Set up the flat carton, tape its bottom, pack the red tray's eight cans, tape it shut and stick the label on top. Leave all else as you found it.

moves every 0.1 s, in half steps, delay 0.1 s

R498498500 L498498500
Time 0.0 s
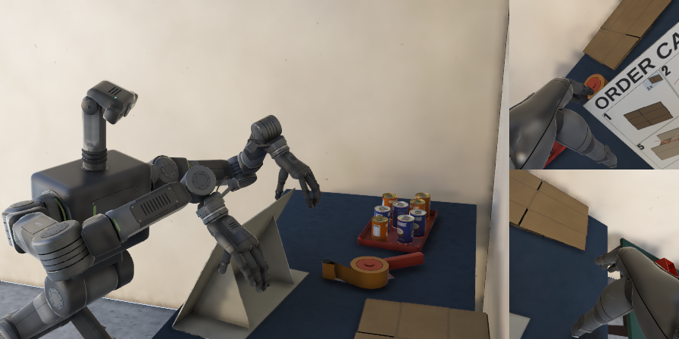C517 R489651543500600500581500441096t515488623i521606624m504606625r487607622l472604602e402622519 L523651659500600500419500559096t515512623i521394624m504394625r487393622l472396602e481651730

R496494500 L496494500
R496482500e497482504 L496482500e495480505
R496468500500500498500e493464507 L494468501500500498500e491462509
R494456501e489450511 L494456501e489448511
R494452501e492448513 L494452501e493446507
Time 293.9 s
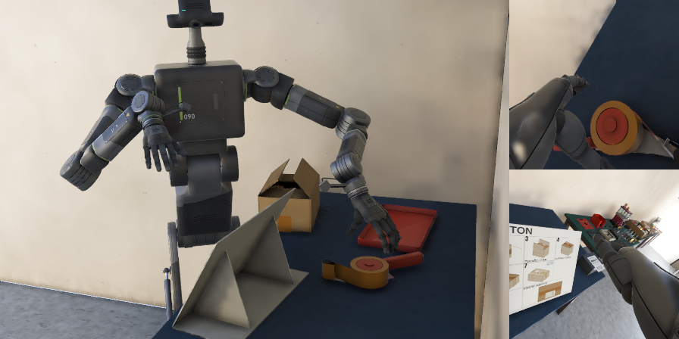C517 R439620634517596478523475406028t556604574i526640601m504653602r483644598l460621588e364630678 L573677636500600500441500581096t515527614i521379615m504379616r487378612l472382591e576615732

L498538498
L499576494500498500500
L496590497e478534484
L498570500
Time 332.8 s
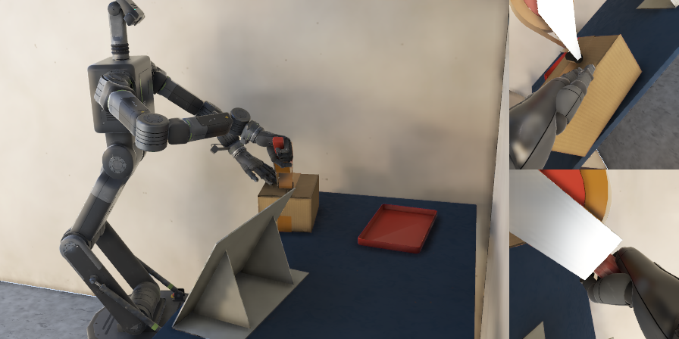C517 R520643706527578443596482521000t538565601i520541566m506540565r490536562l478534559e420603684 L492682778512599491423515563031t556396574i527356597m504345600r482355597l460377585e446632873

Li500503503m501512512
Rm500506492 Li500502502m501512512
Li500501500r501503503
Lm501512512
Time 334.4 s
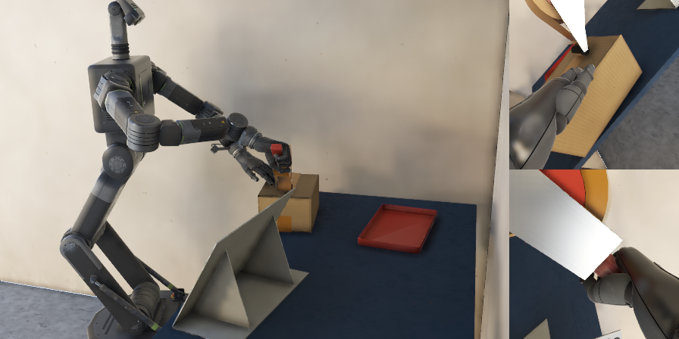C517 R518646697528581448596480520000t538565601i520541566m505540565r490536562l478534559e414602680 L492682778512599491423515563030t556396574i527357596m504346601r482355598l460377585e446632873

R487514441510500498500 Lm501515515
R490512452508500498500
R492512456506500498500
R492508466506500498500 Lm501515514r500500499
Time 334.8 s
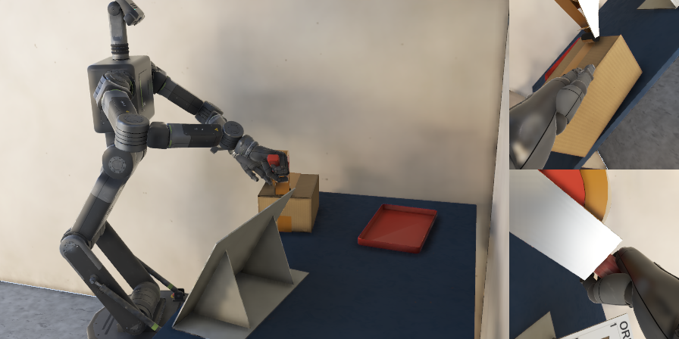C517 R516650686530584455595476519000t538565601i520541566m505540565r490536562l478534559e407601676 L492682777512599491423515562030t556396574i527356597m504346601r483355598l460377585e446632873

R495502480
hold
Lm501516515
Rm501506492
hold
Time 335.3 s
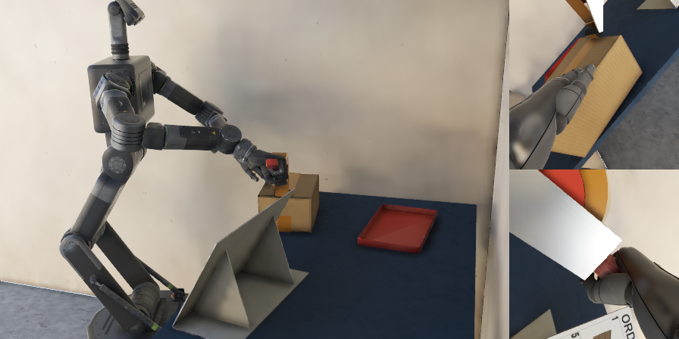C517 R515651682530585456595475518000t538565601i520541566m505540565r490536562l478534559e404600675 L492682777512599491423515562030t556396574i527357597m504346601r483355597l460377585e446632874

hold
R498504490502500500500i501504488m500506492
R497512478506500500500
R495516472508500500500 Lm501517515
R495520478508498500500
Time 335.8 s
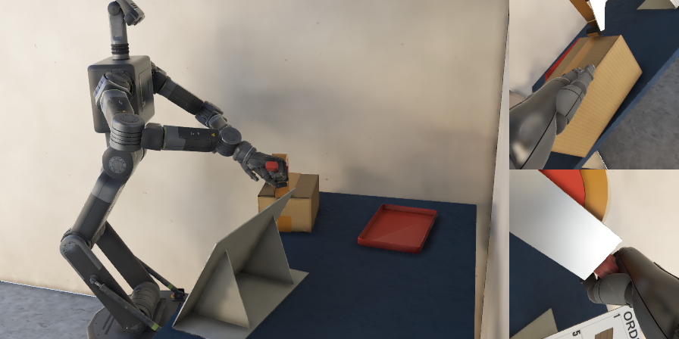C517 R515652679530586459595475518000t538565601i521541566m506540565r490536562l478534559e403600675 L492682777512599491423515563030t556396574i527357597m504346601r483355597l460377585e446632874

R497520488508498498500
R498522494508500498500
R498522506508500498500 Lm502516515
R501520512
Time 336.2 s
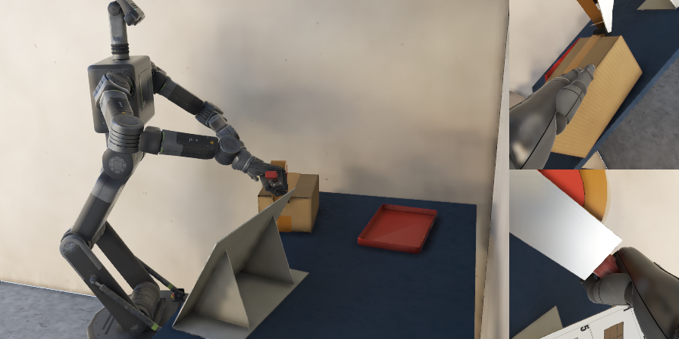C517 R515658677532587462595473517000t538565601i521541566m506540565r490536562l478534559e402601675 L492682777512599491424515563030t556396574i527357597m504347602r483355597l460377585e446632874

R501514520506500500500
R504508532e512504505
R506506536l499505486e514504505
R506506534 Lm504516515
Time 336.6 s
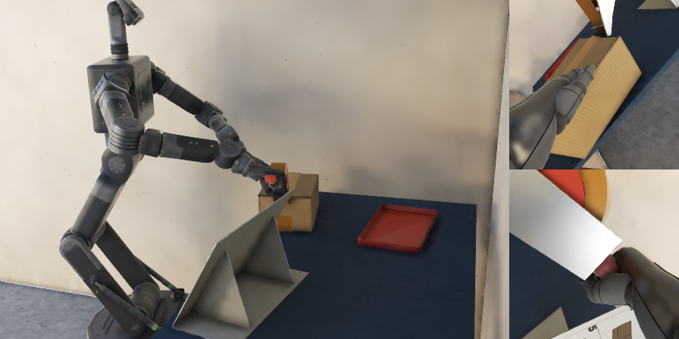C517 R515660678532588464595472516000t538565601i521541566m506540565r490536562l477534559e403603675 L492682778513599491423516562029t556396574i527357597m501347602r483355597l460377585e446632874

R503514528t496507497m500506492
R503522522
R501534520
R501540520 Lm508514513
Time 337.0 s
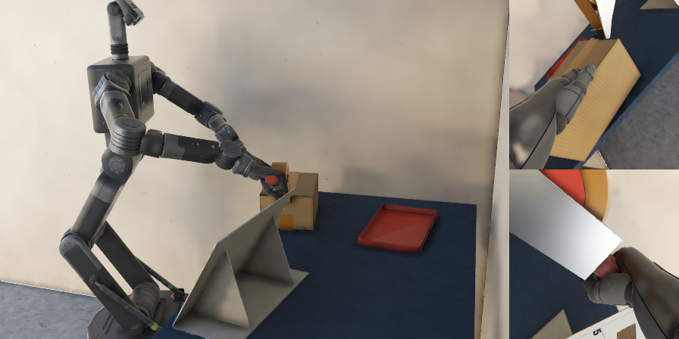C517 R515662680533588465594471515000t538565602i521541566m505540565r490536562l477534559e404604676 L492682778513599490423516561029t556396574i527357597m498348604r483355597l460377585e445632874

R503540526490496506500l500505485 Lm508513512
R506526532478496507500i501504487 Lm511512512
R509490556455496512500 Lm512512511
R512452574429496518500t496506496l500505485 Lm514511511r500501501
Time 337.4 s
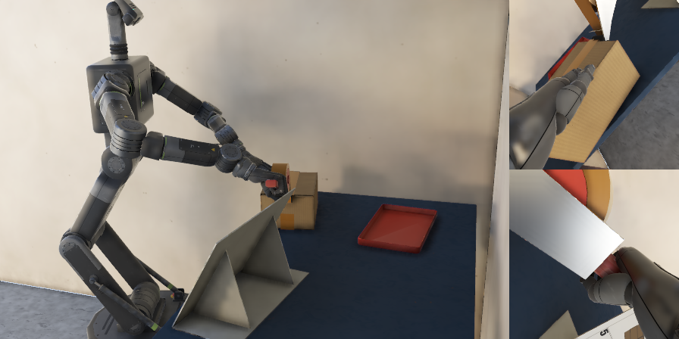C517 R515663681533588465595471514000t538566602i521542565m505540565r490536562l477534559e404605677 L492682779514599491422517560028t556396574i527357597m496349604r482355597l460377585e445633874

R522416585419498516500 Lm515511511r500500501
R518406583427498514500 Lm515511510
R506416538450500510500e543482518 Lm515511510
R495420484474500505500e504466492 Lm515511510
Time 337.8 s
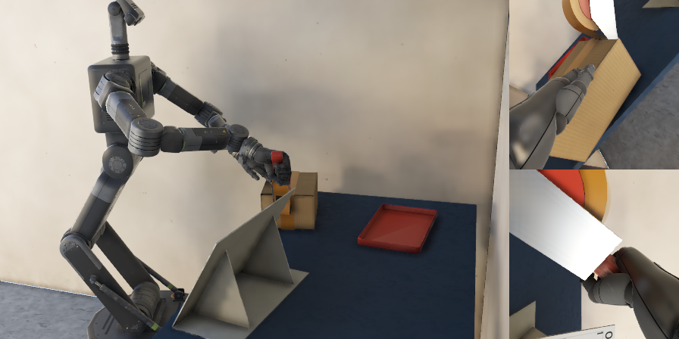C517 R518649694525564427596492526000t538565601i521541566m505540565r490536562l477534559e415606682 L493682779514599490422517560029t556396574i527357597m500348604r483355598l460377585e445633875

R487416437498502500500e469454469 Lm515511510
R482408427512500499500e454454464 Lr500500499
R485384439516500497500e462448470 Lm509513511
R490374464516500497500e475450479
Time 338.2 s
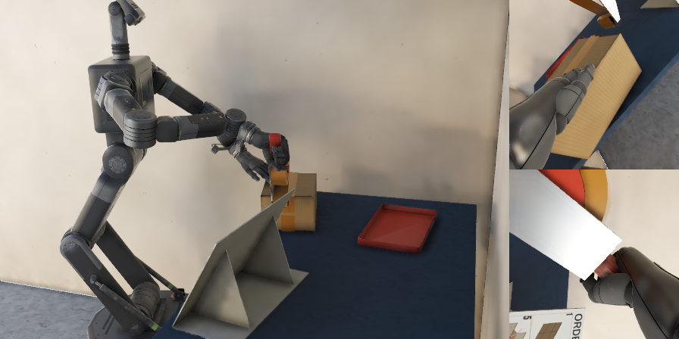C517 R516633682524561425596493526000t538565601i521541566m505540565r490536562l477534559e412599678 L493682778513599491422516561030t556396574i527357597m508346601r483355598l460377585e445633874

R495408488 Lm508513512
Li500500499m507513512
hold
Li499500500m506514513
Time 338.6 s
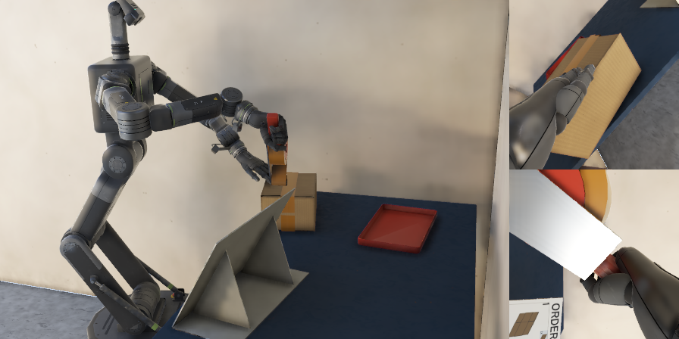C517 R515619680525564428596491525000t538565601i521541566m505540565r490536562l477534559e409592676 L493682778512599491422515561030t556396574i527356596m508345600r483355597l460377585e446632874

Lm505514514
Li500500501
R498490506506496500500 L490508500m504514514
R499470522520482499500 L490490494m503515514
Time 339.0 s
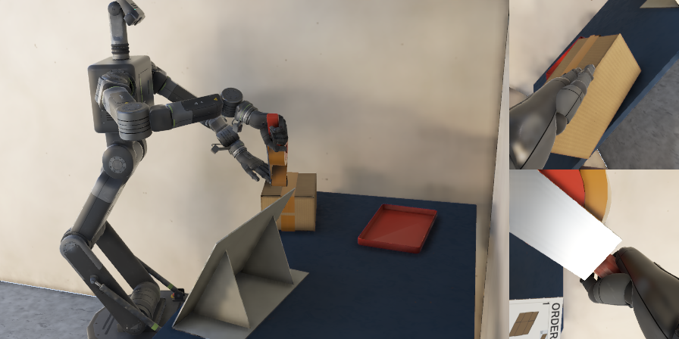C517 R515619679525564427596491525000t538565601i521541566m505540565r490536562l477534559e409593676 L493682778512599491422515561031t556396574i527356596m508346601r483355597l460377585e446632874

R498444540534464496500 L492466490i500500499m503514513
R495430554542454494500 L491448486i500499499m503514512
R493430556544450494500 L495436488i500500499m503510508
R495442558546450494500 L504430492502506502500i500501501m498497498
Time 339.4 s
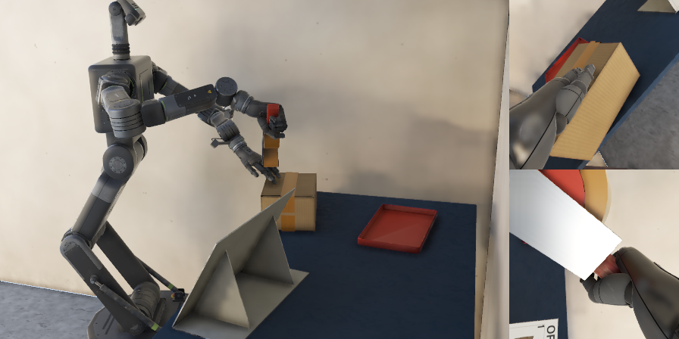C517 R516611687541576449588483545000t538565601i521541566m505540565r490536562l477534559e404589673 L492676776509599493423512562024t556396574i527355596m510359614r483355597l460377585e448630872

R499452556546450494500 L512432493500506502500m495489491
R501466554546450496500 L520434495500508502500m495489490e528456493
R503478552544450496500t497507496 L524432497500508500500m497492492
R503482552544450496500 L524432497500508500500
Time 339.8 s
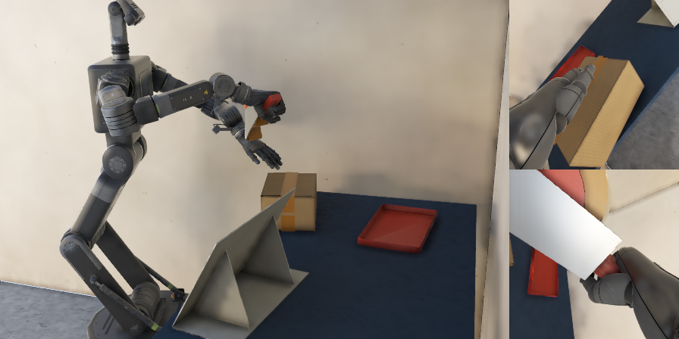C517 R516603699555583488568464564000t538565601i521541566m505540565r490536562l477534559e401588672 L495663775508599493425511566028t556396574i527357597m505349605r483355597l460377585e452623871

R503484554544452496500r500506489 L522432497500508500500
R503484554546450496500 L524432499500510500500
R503486556544450496500 L524432501500510500500
R503486556544450496500t496507496 L524434499500508500500
